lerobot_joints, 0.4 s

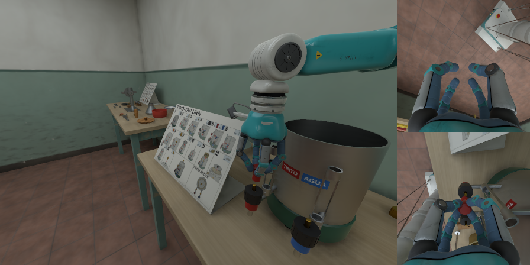R joints 49 75 -57 131 -101 85 18, 331 -301 208, -1 1 -100, -67 -74 0, 17, tips 0 -12 123, 16 0 122, 0 18 123, -14 0 123. L joints 61 88 -49 125 -80 92 -43, 354 354 332, 0 -1 -100, -10 -100 1, 30, tips 0 22 123, 22 0 123, 0 -22 123, -22 0 123. Torso joints 503. Base. Camera 156 -47 396, 80 -48 -35, -51 -86 0
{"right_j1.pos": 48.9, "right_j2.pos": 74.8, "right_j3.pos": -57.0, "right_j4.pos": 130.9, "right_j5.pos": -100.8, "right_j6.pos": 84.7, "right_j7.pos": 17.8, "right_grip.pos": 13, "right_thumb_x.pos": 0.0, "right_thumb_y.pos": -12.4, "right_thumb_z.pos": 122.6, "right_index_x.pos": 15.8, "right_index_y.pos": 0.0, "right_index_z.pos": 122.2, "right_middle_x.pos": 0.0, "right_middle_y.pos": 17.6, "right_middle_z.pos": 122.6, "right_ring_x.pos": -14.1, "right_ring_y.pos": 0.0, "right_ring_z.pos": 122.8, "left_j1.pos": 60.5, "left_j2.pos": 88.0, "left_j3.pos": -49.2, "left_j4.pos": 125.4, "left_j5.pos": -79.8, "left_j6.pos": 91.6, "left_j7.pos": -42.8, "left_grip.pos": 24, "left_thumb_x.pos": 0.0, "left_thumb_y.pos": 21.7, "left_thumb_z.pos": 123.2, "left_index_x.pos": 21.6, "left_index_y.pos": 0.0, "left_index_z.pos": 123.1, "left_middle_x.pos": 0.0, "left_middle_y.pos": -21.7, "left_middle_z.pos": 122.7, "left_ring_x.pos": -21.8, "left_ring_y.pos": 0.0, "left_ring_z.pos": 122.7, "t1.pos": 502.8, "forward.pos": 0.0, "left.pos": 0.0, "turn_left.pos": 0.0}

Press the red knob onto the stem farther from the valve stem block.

{"right_j1.pos": 49.3, "right_j2.pos": 72.7, "right_j3.pos": -58.5, "right_j4.pos": 128.8, "right_j5.pos": -101.9, "right_j6.pos": 86.3, "right_j7.pos": 17.7, "right_grip.pos": 1, "right_thumb_x.pos": 0.0, "right_thumb_y.pos": 7.6, "right_thumb_z.pos": 109.6, "right_index_x.pos": -12.1, "right_index_y.pos": 1.0, "right_index_z.pos": 103.2, "right_middle_x.pos": -2.0, "right_middle_y.pos": -12.4, "right_middle_z.pos": 102.6, "right_ring_x.pos": 15.9, "right_ring_y.pos": 1.0, "right_ring_z.pos": 101.8, "left_j1.pos": 60.5, "left_j2.pos": 88.0, "left_j3.pos": -49.2, "left_j4.pos": 125.4, "left_j5.pos": -79.8, "left_j6.pos": 91.6, "left_j7.pos": -42.8, "left_grip.pos": 24, "left_thumb_x.pos": 0.0, "left_thumb_y.pos": 22.2, "left_thumb_z.pos": 122.7, "left_index_x.pos": 21.7, "left_index_y.pos": 0.0, "left_index_z.pos": 123.1, "left_middle_x.pos": 0.0, "left_middle_y.pos": -21.7, "left_middle_z.pos": 122.6, "left_ring_x.pos": -21.7, "left_ring_y.pos": 0.0, "left_ring_z.pos": 122.8, "t1.pos": 502.8, "forward.pos": 0.2, "left.pos": 0.0, "turn_left.pos": 0.0}
